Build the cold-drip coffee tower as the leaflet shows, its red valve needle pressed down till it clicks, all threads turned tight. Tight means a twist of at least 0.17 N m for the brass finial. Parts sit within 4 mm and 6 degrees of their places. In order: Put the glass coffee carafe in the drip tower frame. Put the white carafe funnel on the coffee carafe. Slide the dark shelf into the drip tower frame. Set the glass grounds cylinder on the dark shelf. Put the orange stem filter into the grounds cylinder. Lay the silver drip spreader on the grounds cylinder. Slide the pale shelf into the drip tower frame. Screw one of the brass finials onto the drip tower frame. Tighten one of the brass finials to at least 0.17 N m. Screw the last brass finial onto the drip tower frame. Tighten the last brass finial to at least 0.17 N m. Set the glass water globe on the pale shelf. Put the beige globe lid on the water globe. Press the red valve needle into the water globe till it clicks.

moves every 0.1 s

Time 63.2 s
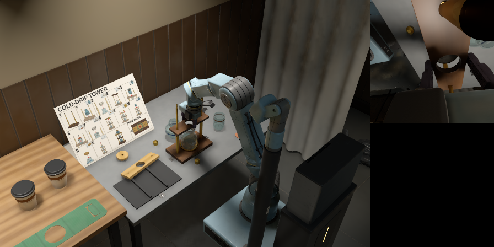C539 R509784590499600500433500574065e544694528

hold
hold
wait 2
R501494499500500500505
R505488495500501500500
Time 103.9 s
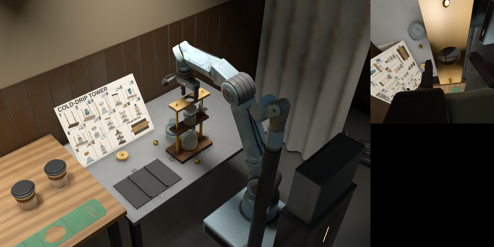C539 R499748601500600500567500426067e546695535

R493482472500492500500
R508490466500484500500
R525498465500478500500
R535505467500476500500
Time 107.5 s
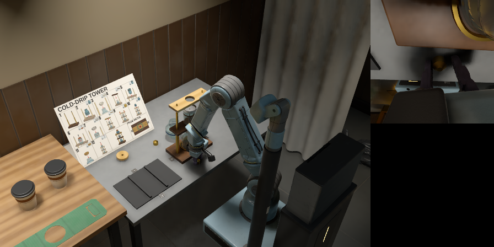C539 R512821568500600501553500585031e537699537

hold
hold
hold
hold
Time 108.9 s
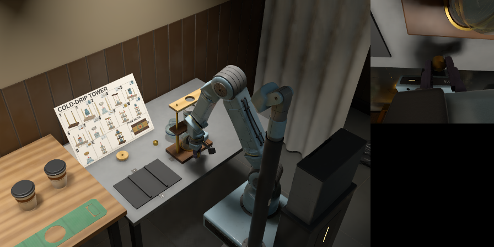C539 R511808568500600501553500585024e537688536

R500477500e501478499
R500479500e500479500
R500478500e500479500
R500480500e499480501
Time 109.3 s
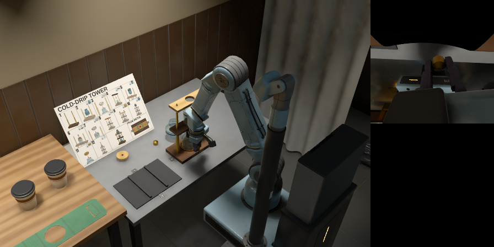C539 R511798568500600501553500585024e538679535

R500480500e499479501
R501479500e500479500
R501478500e501479499
R500479500e500479500
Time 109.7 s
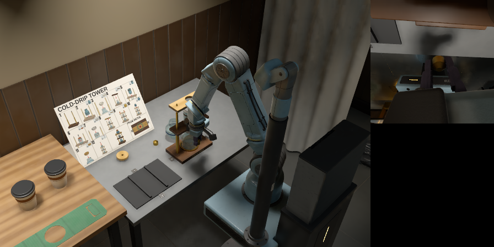C539 R512790568500600501553500585024e538670535

R500479500e500479500
R500480500e499480500
R500479500e500479500
R500480500e499480501
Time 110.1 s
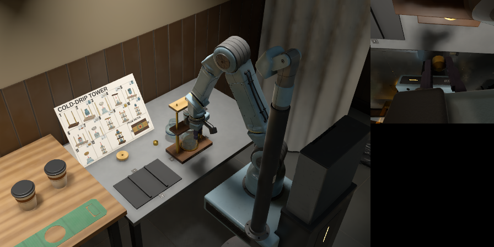C539 R512780568500600501553500585024e538661535

R500480500e500479501
R500480500e500480500
R500479500e500479499
R500478500e500479499
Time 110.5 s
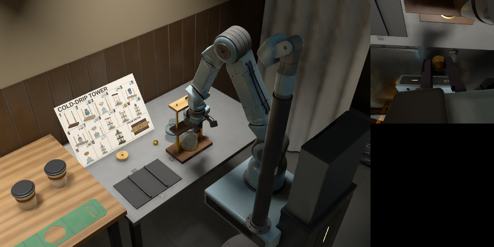C539 R512771568500600501553500585024e538652535

R500478500e500479500
R500478500e500479500
R500480500e500479501
R500479500e500479501
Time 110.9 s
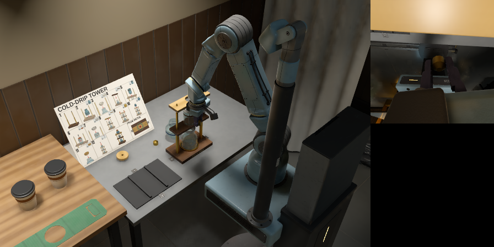C539 R512763568500600501553500585024e538642535

R500481500e498480501
R500484500e496482503
R500489500e496486503
R500493500e498492502
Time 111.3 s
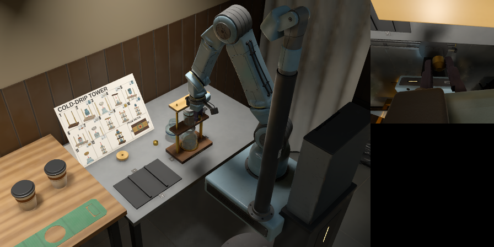C539 R512756568500600501553500585024e536635537

Re500498500
hold
hold
hold
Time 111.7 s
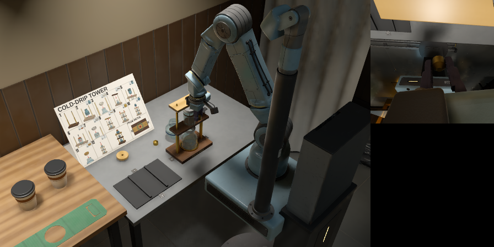C539 R512756568500600501553500585024e536634537

R500495503500494500500
R501489506500486500500
R503480511500477500500
R504473515500468500500
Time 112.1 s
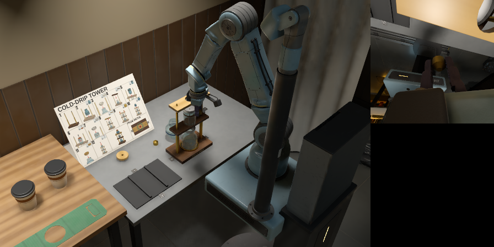C539 R512750572500600501528500596024e541632537

R505471518500463500500
R505473519500462500500
R505480523500461500500
R507487528500461500500
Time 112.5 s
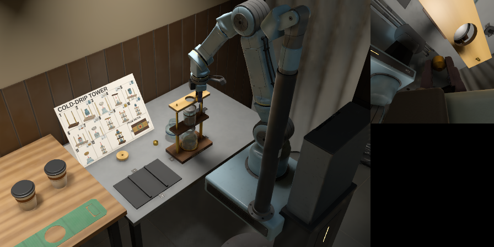C539 R515740581499600500471499596024e550629538

R508496531500461500500
R508500533500461500500
R508502535500460500500
R508503535500462500500
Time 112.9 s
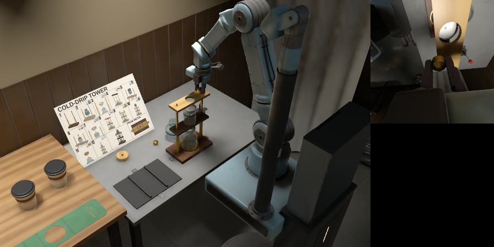C539 R518740596500600500422500563024e552632547

R508503534500462500500e503509523
R508503531500465500500e503509521
R505508521500476500500
R503512510500488500500
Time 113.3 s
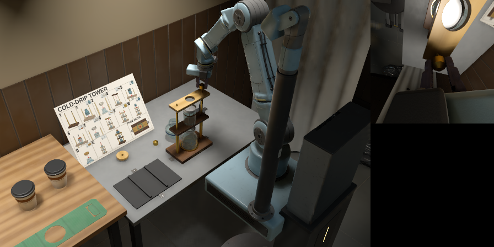C539 R521742607500600500403500525024e553635557

R501509504500495500500
hold
hold
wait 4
R500501499
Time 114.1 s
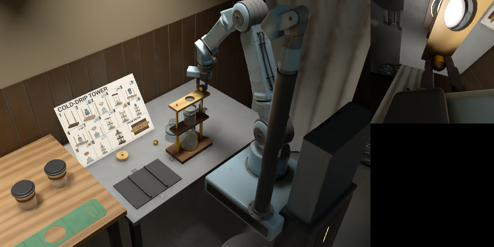C539 R521744607500600500403500522024e553637559

R500502499500500501500
R500503500
R501504500
R501504500
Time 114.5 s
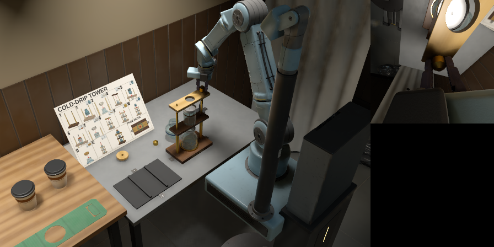C539 R521746607499600500403499522024e553637559

R500504500
R500504500
R500503500
R500502500
hold
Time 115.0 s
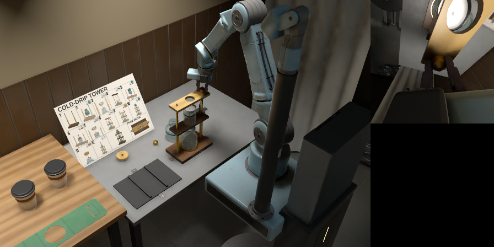C539 R521747607499600500403499522024e553638560

hold
R499501498500522500500
R498501495500544500500
R497501495500552500500
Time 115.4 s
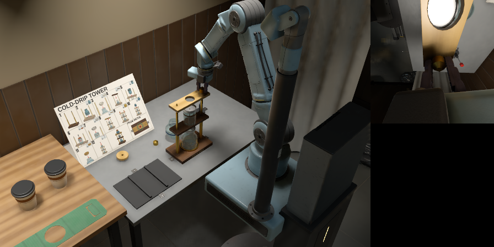C539 R520747606499600500420499560024e550637558

R496501495499553500500
R495501496499553500500
R495501497499552500500e481502490
R495501498499554499500
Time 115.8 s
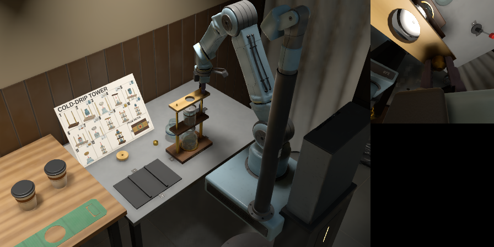C539 R518747605499600500488499599024e544637554

R494501499499554499500
R495501500499553500500
R495501501499554500500
R495501501499554500500
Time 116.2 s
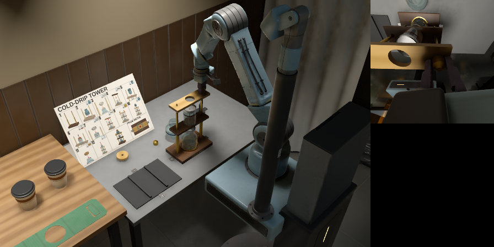C539 R516747606499600501564500577024e536639550

R496501502499550500500
R497501501499537500500e484507495
R498501500499525501500
R499501500499519501500
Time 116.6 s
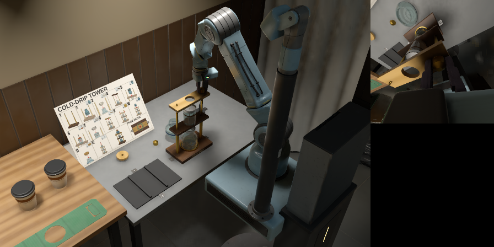C539 R515747607500600501592500539024e529641548

R499501500499518501500
R498501500499518501500
R498501499499517501500
R499501499499517501500
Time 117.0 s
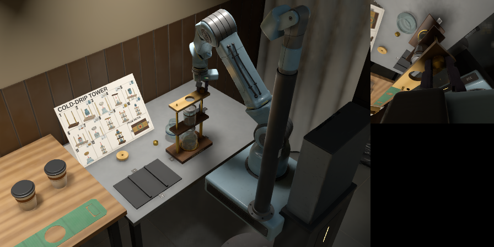C539 R515747608500600501599500514024e527643547

R499501500499518501500
R499501500499518501500
R499501500499517501500
R499501500499517501500e490505497
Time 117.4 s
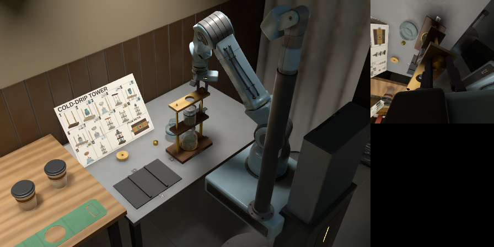C539 R515747609500600500599501484024e524644546

R499501500499520501500
R500501501499533500500
R500501502499543500500
R500500501500536501500
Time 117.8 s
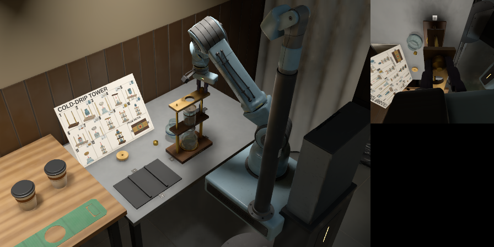C539 R516747610500600500579500438024e518648544

R500500500500525500500
R500500499499519500500
R500500499499518501500
R499500499499518501500
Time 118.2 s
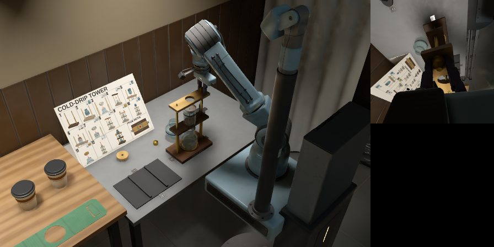C539 R517747611499600500557501418024e514650543

R500500499500520500500
R501501500500532500500
R502501500499545500500e477519493
R503501499499552500500
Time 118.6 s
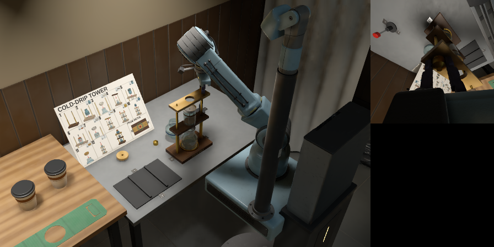C539 R518747611500600500506500400024e508656541

R503501498499553500500
R503501497499553501500
R502501497500550501500
R501500497500539500500
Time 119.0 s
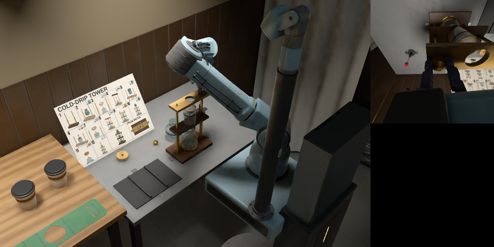C539 R520747610499600500436500423024e498665539

R500500497499525500500
R499500497500519500500
R499500498500517500500
R499500498500517500500e491513498
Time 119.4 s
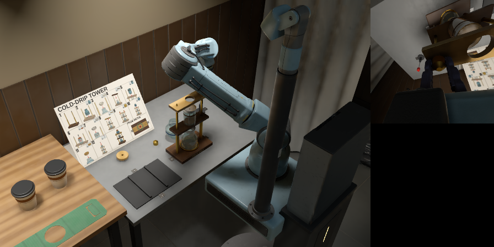C539 R521747610500600500416500445024e495670538

R499501497500520500500
R499501496499533500500
R499501494499546500500
R499501494500552500500
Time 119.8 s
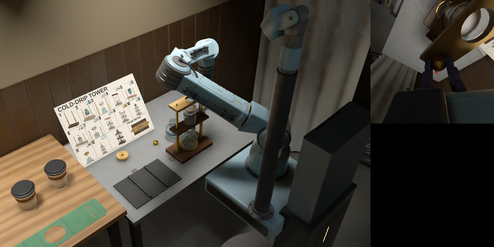C539 R521747608500600500400500497024e489678536

R498501494500552500500
R497501494500553500500
R496501494500549500500
R497501496500531500500
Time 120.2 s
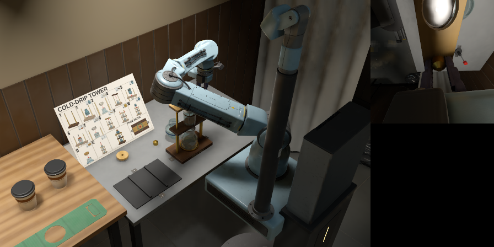C539 R521747606499600500424500565024e483692535

R498501498500512500500
hold
hold
R500500500500500500500
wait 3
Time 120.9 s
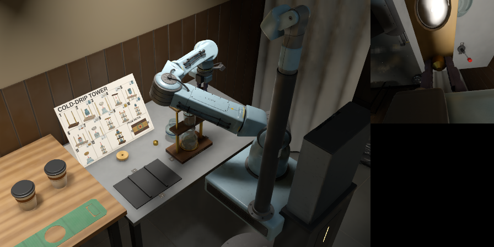C539 R521747606499600500428500569024e482694535

R500500500500500500511
hold
hold
hold
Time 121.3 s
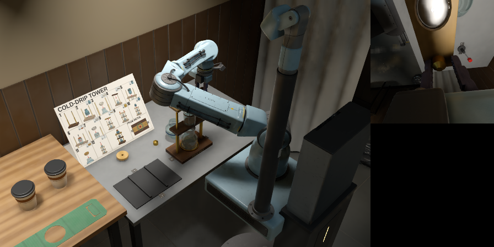C539 R521747606500600500428500569035e482694535

R500500500500499500500
R501500499500496500500
R502501498500491500500
R504501500500475500500
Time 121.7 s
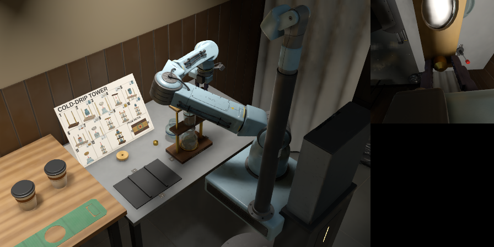C539 R521747605499600500423500564035e483693534

R504500504500457500500
R503499507500448500500
R501499508500445500500
R500500508500445500500
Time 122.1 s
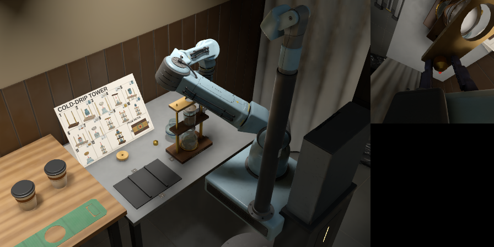C539 R522747608500600500400500496035e489679536

R498500508500445500500
R496499507500445501500
R495499506500445501500
R494500505501446500500
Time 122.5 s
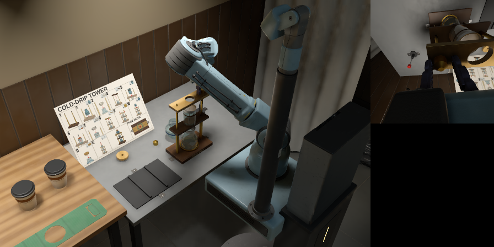C539 R520747611499600500444499417035e498666540

R493500504501445500500
R493499501500445500500e521479506
R493499500500446500500
R492500499500446500500
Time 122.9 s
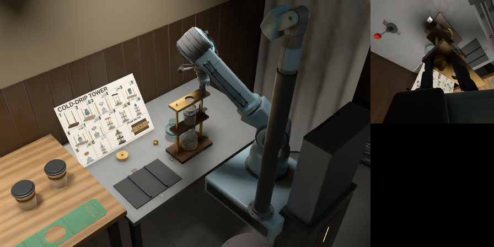C539 R517747612499600500524500403035e507656542

R493500498500445500500
R494500496500446500500
R494500494500446500500
R496500493500446500500
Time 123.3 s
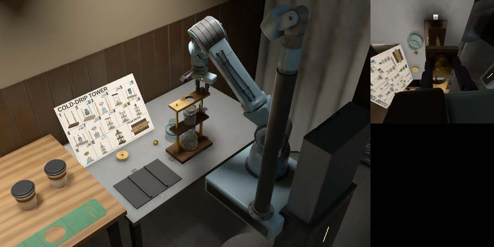C539 R514748610499600500588500452035e518648545

R498500493500445500500e520487504
R499499492501446500500e519488504
R500500492501446500500e521488505
R502500492500445500500e522489507
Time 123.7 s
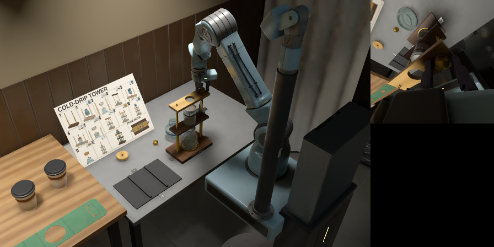C539 R514747607499600500597500523035e527642548

R504500493500446500500e521491507
R505500494500446500500e521492507
R506500495500445500500e521493507
R507500497500445500500e520494508
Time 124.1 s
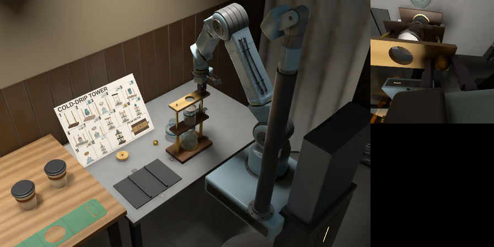C539 R516748604500600500539500592035e536639551

R508500498500445501500e520494508
R508500500500446501500
R508500501501445500500
R507500503501445500500
